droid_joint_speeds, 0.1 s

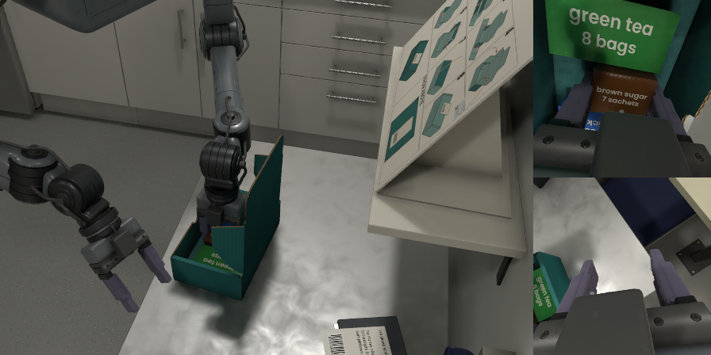R joints -41 31 -11 128 9 -46 26, 327 -275 158, 64 0 -77, 0 -100 0, 66. L joints -3 6 -45 91 -21 -80 -6, 276 -23 30, 3 -7 -100, -95 -30 -1, 65. Torso joints 580. Base. Camera 857 -643 990, -44 59 -68, 79 61 1

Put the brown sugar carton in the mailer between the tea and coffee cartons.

[0.00, 0.00, 0.00, 0.00, 0.00, 0.00, 0.00, 0.30, 0.04, -0.01, -0.04, -0.09, 0.03, 0.05, 0.01, 0.24, 0.000, 0.000, 0.000, 0.00]
